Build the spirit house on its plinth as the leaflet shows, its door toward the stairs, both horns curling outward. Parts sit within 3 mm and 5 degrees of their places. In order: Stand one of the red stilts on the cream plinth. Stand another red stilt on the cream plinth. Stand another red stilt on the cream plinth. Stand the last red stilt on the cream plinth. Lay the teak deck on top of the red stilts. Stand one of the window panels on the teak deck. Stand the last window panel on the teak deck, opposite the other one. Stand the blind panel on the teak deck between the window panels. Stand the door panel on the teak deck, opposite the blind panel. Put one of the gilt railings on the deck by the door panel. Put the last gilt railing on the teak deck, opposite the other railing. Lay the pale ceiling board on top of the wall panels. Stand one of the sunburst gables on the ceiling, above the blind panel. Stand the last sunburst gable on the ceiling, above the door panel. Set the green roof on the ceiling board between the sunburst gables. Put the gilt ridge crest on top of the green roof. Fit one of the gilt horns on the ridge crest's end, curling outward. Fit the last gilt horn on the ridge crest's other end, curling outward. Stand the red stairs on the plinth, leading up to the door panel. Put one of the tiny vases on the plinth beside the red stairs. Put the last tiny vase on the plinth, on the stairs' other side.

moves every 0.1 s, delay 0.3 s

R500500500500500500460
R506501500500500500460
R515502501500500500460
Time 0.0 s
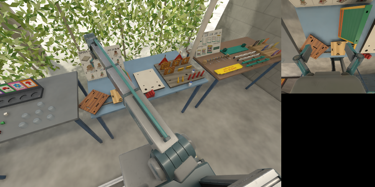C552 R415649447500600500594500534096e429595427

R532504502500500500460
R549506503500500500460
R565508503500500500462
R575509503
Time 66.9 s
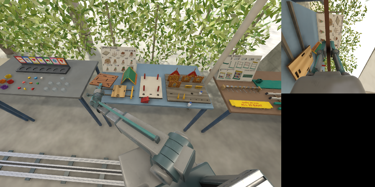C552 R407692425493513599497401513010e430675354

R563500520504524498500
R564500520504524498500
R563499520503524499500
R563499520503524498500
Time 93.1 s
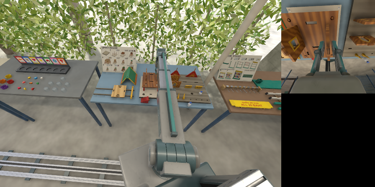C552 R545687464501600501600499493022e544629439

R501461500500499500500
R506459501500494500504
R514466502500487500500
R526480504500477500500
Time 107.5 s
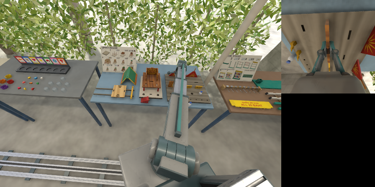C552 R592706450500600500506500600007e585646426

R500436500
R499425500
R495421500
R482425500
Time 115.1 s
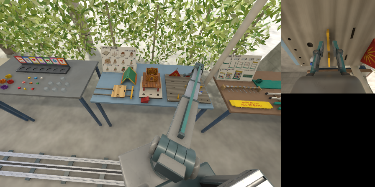C552 R631712447500600499507501600027e619651426

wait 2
R500508500
R500515500
R500519500
R500517500
R500511500
R500506500501501500474
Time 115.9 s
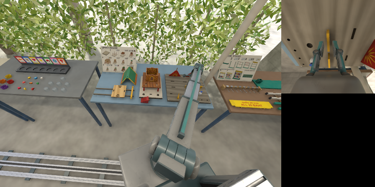C552 R631713447500600499507501600027e619653426

hold
hold
hold
hold
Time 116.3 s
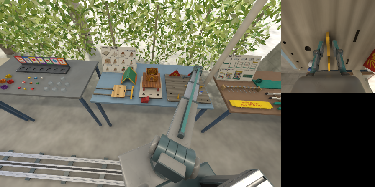C552 R631719447500600500507500600027e619657426

hold
hold
hold
hold
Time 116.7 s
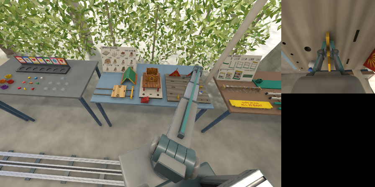C552 R631719447500600500507500600007e619657425

R500495500
R500489500
R500479500
R500468500
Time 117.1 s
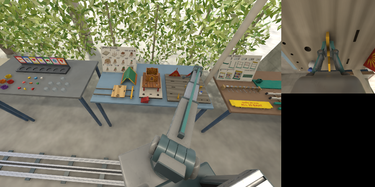C552 R631719447500600500507500600007e619657425

R500451500
R500436500
R499426500
R495423500500501500500
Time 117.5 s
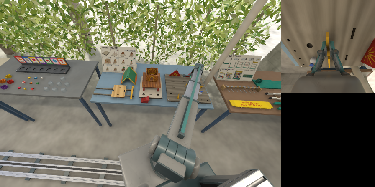C552 R631711447500600500507500600007e619652425

R483426499499506500500
R469433498499512500500
R449450497500520500500
R435467496500525500500
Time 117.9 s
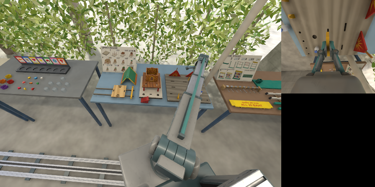C552 R631690447500600500508500600007e619632425

R424484496500529500500
R420494496500531500500
R419499496500532500500
R419500496500532501500
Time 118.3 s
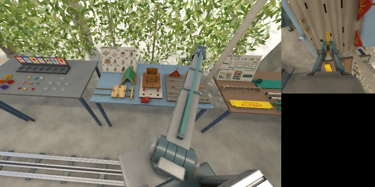C552 R613670446500600500530500595007e606615424

R419500496500532501500
R419500496500532501500
R419500495500532501500
R419500495500531501500
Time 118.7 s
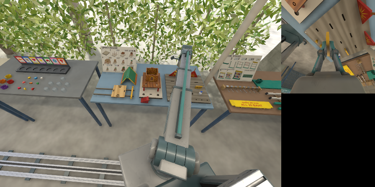C552 R586669445501600500563500578007e582614421

R419501495500531500500
R419501496500532500500
R419500496500532500500
R420501496500532501500
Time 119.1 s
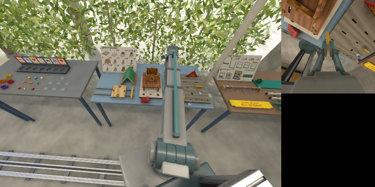C552 R562669443500600500584500554007e558614419

R426507496500529501500
R434517496500526501500
R453535497500519501500
R471550499500512501500
